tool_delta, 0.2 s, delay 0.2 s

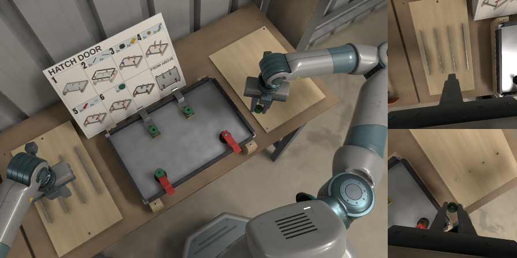R 221 1067 502, 1 100 1, 99 -1 -16, 29. L -384 1033 207, 0 100 0, 85 0 53, 0. Base. Camera 1169, 0 93 37, 100 0 0

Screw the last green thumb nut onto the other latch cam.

R415418489501499431472 L501499499500500500501 B500500500
